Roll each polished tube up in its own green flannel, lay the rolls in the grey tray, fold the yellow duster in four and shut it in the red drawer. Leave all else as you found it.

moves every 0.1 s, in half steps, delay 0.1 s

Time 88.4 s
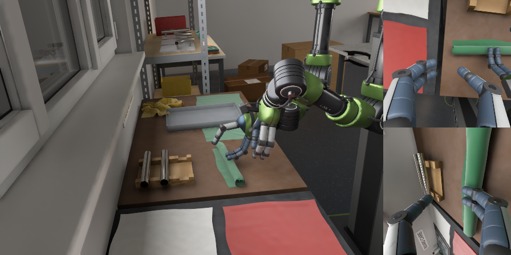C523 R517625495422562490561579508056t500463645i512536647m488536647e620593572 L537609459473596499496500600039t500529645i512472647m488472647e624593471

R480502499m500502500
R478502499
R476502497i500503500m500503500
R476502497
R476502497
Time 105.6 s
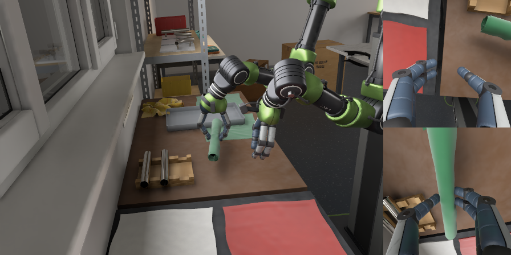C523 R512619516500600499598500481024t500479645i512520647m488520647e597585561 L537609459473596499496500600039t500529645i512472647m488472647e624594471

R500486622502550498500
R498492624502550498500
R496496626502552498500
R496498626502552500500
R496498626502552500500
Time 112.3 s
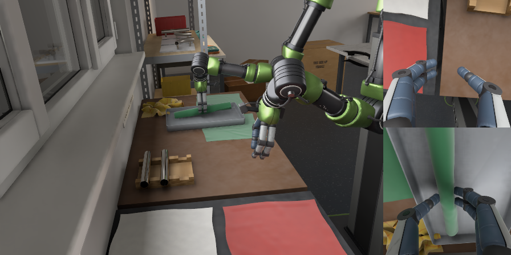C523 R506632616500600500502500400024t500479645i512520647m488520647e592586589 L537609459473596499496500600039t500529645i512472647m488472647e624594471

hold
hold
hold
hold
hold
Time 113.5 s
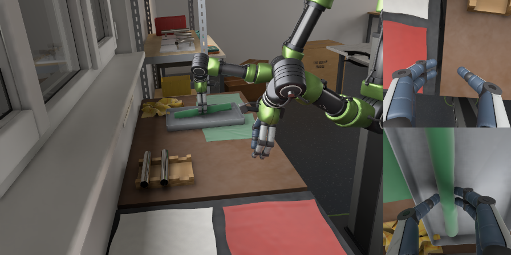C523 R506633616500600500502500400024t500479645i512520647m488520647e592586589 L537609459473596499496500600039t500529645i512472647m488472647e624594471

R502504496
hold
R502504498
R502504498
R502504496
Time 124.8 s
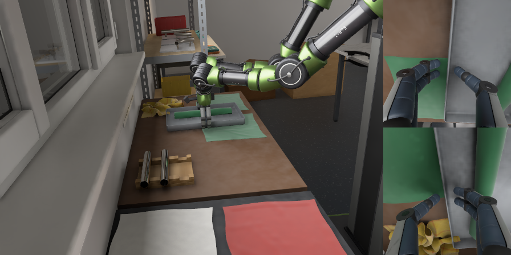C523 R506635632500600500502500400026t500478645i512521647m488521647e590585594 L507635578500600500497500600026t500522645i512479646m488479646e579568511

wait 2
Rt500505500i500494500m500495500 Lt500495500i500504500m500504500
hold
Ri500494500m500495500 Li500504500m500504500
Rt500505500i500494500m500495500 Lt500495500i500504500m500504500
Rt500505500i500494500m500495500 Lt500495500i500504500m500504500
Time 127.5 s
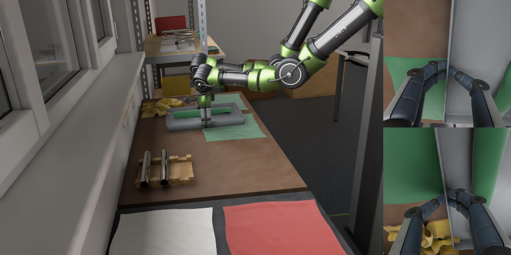C523 R506635632500600500502500400000t500491644i512505646m488506646e590585594 L508636578500600500497500600000t500508644i512493646m488494645e579568511

hold
hold
R502494498 L502494498
R502492498 L502492498
R502490498 L502490498
R502488498 L504488498
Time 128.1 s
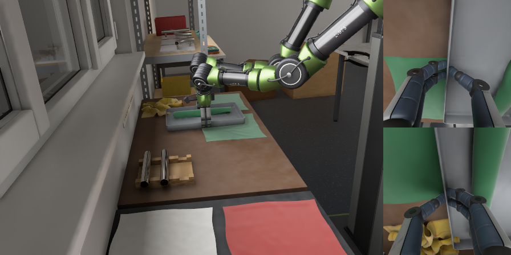C523 R506635632500600500502500400000t500491644i512505646m488506646e590585594 L507635578500600500497500600000t500508644i512493646m488494645e579568511

R502486498t500519490i500483491 L504486498
R502484498 L504484498
R502482498 L502482498
R502480498 L502480498
R502480498 L502480498
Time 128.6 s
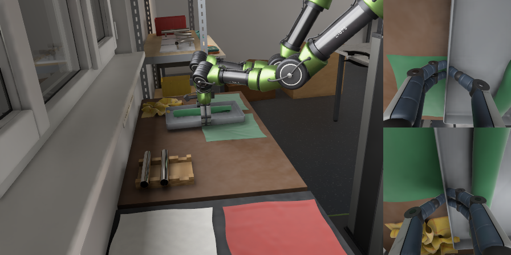C523 R506633632500600500502500400000t500491644i512505646m488506646e590585594 L508632578500600500497500600000t500508644i512493646m488494645e580569511

R502480498 L502480498
R502480498 L502480498
R502482498 L502482498
R502484498 L502484498
R502488498
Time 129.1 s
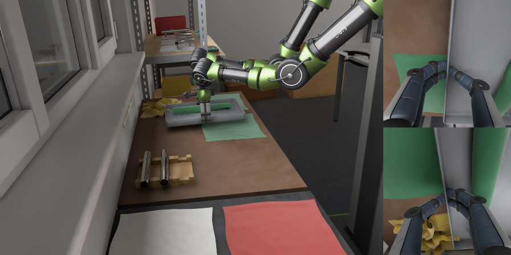C523 R506629632500600500502500400000t500491644i512505646m488506646e590585594 L508629578500600500497500600000t500508644i512493646m488494645e580569511

R502490498 L502490498
hold
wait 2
R502496496 L502496496
R502496494 L502498494
R502496488 L502498488
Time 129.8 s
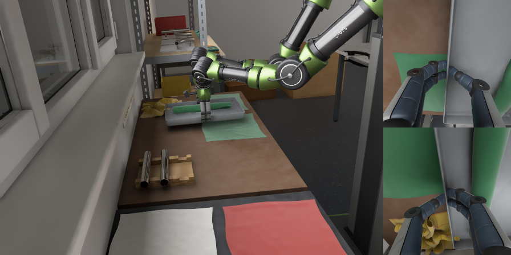C523 R505629631500600500502500400000t500491644i512505646m488506646e590585594 L508629577500600500497500600000t500508644i512493646m488494645e580569510

R502498484 L504498484
R503498478 L505498478
R505498474 L505498474
R505498472 L503500472
R505498472 L503500472
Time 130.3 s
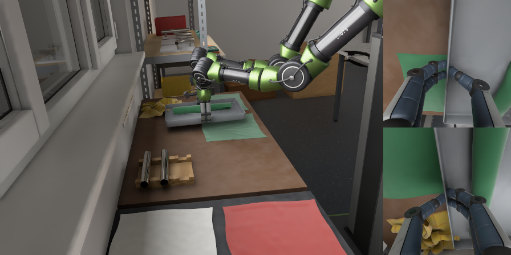C523 R506629628500600500502500400000t500491644i512505646m488506646e590585593 L508629574500600500497500600000t500508644i512493646m488494645e581571508

R503498470 L503498472
R503498470 L503498470
R501500472 L505500472
R503500474 L503500474
R503502478 L503502478
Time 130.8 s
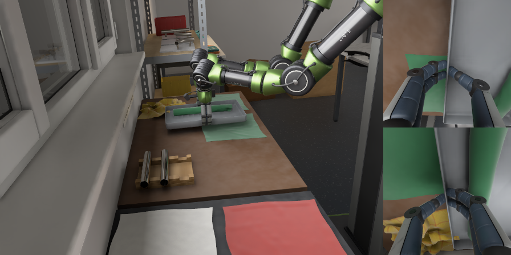C523 R506630623500600500502500400000t500491644i512505646m488506646e591586591 L508630569500600500497500600000t500508644i512493646m488494645e582573505

R503504482 L503506482
R502508486 L502510486
R502510492 L502512492
R502512494 L502512494
R502510498 L502510498
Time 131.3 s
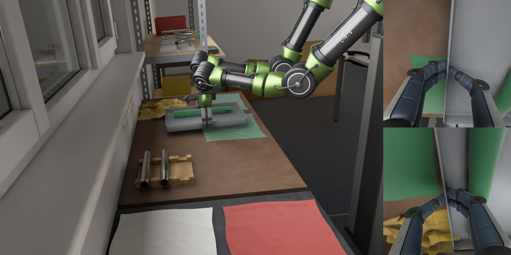C523 R506632620500600500502500400000t500491644i512505646m488506646e591586590 L508632566500600500497500600000t500508644i512493646m488494645e583574504

R502508498i500482491 L502508498
R502504498
hold
hold
hold
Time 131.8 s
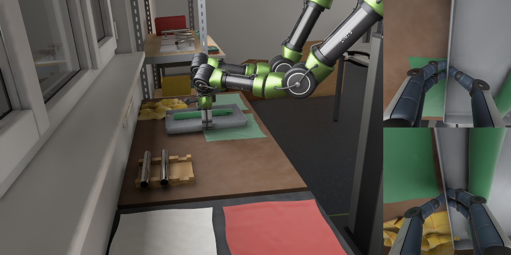C523 R506633620500600500502500400000t500491644i512505646m488506646e592586590 L508633566500600500497500600000t500508644i512493646m488494645e583574504

hold
hold
L504498498
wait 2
R502498498 L502500498
R502500498 L502502498
R502502498 L502504498
R502502498 Lt500482490i500517491
R504502498 L502502498
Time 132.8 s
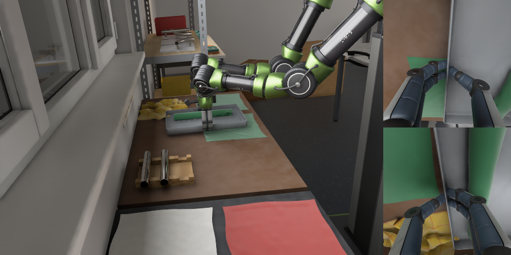C523 R506634620500600500502500400000t500491644i512505646m488506646e592586590 L508634566500600500497500600000t500508644i512493646m488494645e583574504

R504502498 L502502498
R502502498 L502504498
R502502498t500519491i500482490
hold
hold
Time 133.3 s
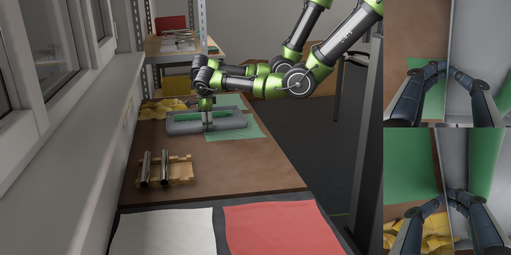C523 R506635620500600500502500400000t500491644i512505646m488506646e592586590 L508635566500600500497500600000t500508644i512493646m488494645e583574504

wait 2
R502498498t500515493i500486493m500489495
Rt500505498i500495498m500496499
Rt500499500i500501500m500501500
Rt500498500i500502500m500502500
Rt500497500i500503500m500503500
Rt500496500i500504500m500504500
Rt500488500i500513500m500512500
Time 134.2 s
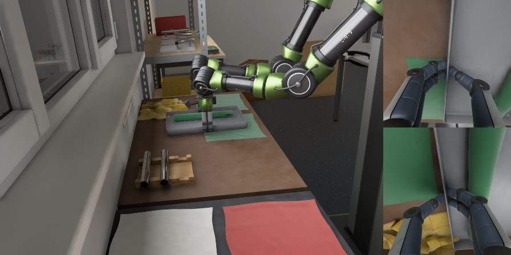C523 R506635620500600500502500400003t500488645i512508646m488509646e592586590 L508635566500600500497500600000t500508644i512494646m488494645e583574504

Rt500491500
hold
Rm500505501 L502498498
Rt500496501i500506501m500506501
R502494498t500493501i500508501m500508501
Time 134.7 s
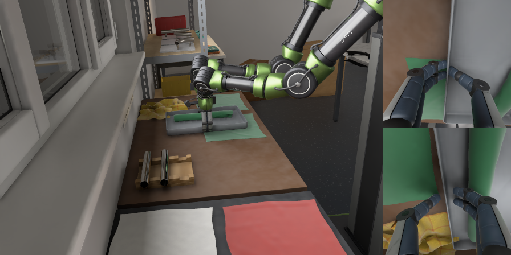C523 R506635620500600500502500400025t500478645i512520646m488520646e592586590 L508636566500600500497500600000t500508644i512494646m488494645e583574504

R502490498m500507500
R502480498
R502474498t500498500
R502466498
R502460500
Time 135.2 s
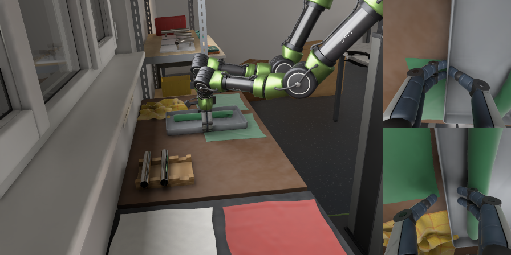C523 R506633620500600500502500400039t500472646i512527647m488528647e592586590 L508636566500600500497500600000t500508644i512494646m488494645e583574504

R498456500500498500500
R496458500500496500500t500497500i500504500m500503500
R486464504500490500500t500495500i500506500m500505500
R476470507500482500500
R460478511502472500500
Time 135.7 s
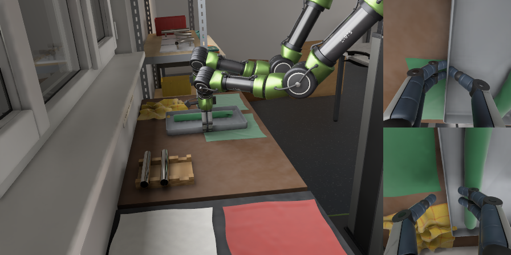C523 R505626621500600500505500400046t500468646i512531647m488531647e589585591 L508636566500600500497500600000t500508644i512494646m488494645e583574504

R450484515502462500500
R439490518502456500500
R435492520500452500500
R431494520500450502500
R431494520500450502500
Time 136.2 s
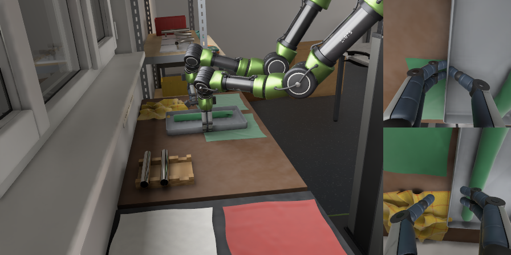C523 R494623624501600500531500405049t500466646i512533647m488533647e582581593 L508636566500600500497500600000t500508644i512494646m488494645e583574504

R431494520500450502500
R433494520500450502500
R431494520500450502500
R431494520500452502500
R437494518500454502500
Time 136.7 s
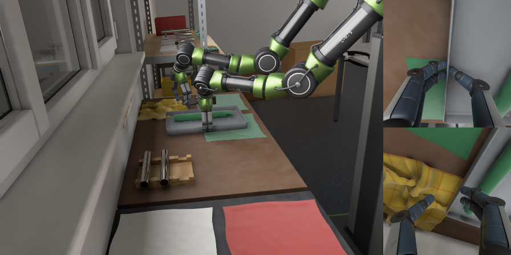C523 R479623629501600500563500423049t500466646i512533647m488533647e574575597 L508636566500600500497500600000t500508644i512494646m488494645e583574504

R445494516500460502500
R458494511500468502500
R470494507500478502500
R484496504500486502500
hold
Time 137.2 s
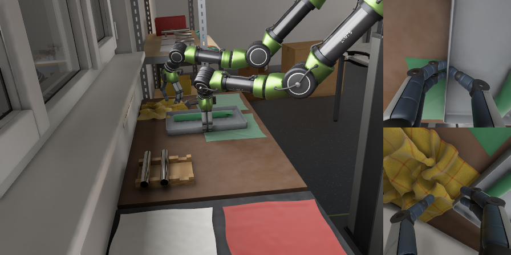C523 R470623631501600500577500437049t500466646i512533647m488533647e568570600 L508636566500600500497500600000t500508644i512494646m488494645e583574504

hold
hold
hold
R502500498t500504500i500495500m500496500
R500504498t500504499i500497499m500497499
R500512500t500512497i500491498m500491498
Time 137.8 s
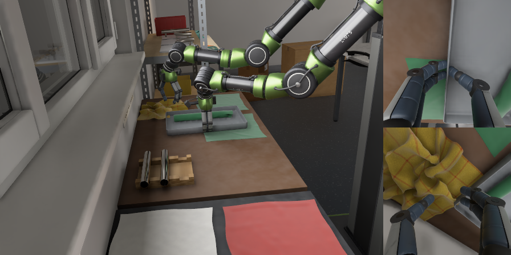C523 R470623631500600500579500438046t500468646i512531647m488531647e568570600 L508636566500600500497500600000t500508644i512494646m488494645e583574504

R498518500500498500500t500503499i500498499m500498499
R498524500t500509498i500492499m500493499
R498526500500496502500t500496501i500501501m500501501
R498530500
R496532502502496502500m500503501
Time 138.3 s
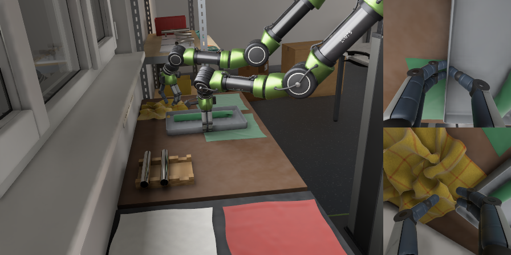C523 R469627632500600500580500439033t500475644i512525646m488526646e567569600 L508636566500600500497500600000t500508644i512494646m488494645e583574504

R496534502502496500500
R496532500500496500500i500501500
R496530500500496500500
R498526500500496500500
R500520500
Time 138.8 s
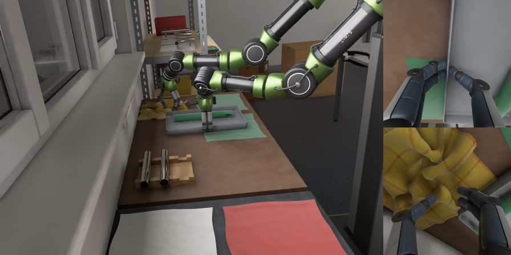C523 R468634632500600500581500442040t500471645i512528646m488528646e566567601 L508636566500600500497500600000t500508644i512494646m488494645e583574504

R500512500
R502506498
hold
hold
R502498498
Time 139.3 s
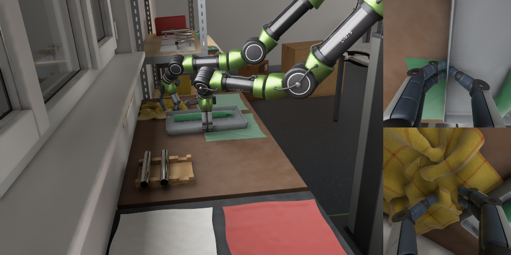C523 R467637632500600500582500442040t500471645i512528646m488528646e565567601 L508636566500600500497500600000t500508644i512494646m488494645e583574504

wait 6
R502498498
R502500498
hold
R504502498t500501500i500498500m500498500
R504502498t500504500i500495500m500496500
